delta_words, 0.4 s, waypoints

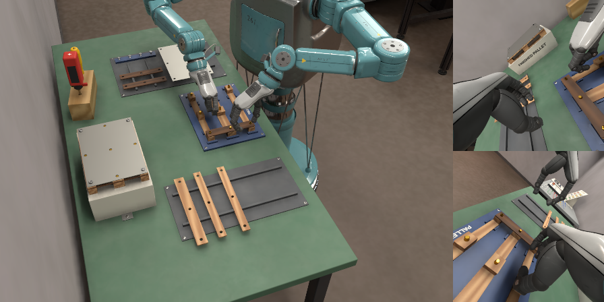R -52 960 1163, 4 100 1, 34 -1 -94, 26, tips 16 19 107, 16 75 108, 6 44 72. L 58 892 1021, 0 100 0, 85 0 52, 39, tips 16 -20 124, 21 -73 125, 4 -74 125. Base. Camera 1016, 0 70 71, 100 0 0

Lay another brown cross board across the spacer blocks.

R left 119 down 1 away 117 tipleft 1 close 1t500500500i500499500m500500501 L right 0 open 1t500500500i500500500m500500500 B500500500
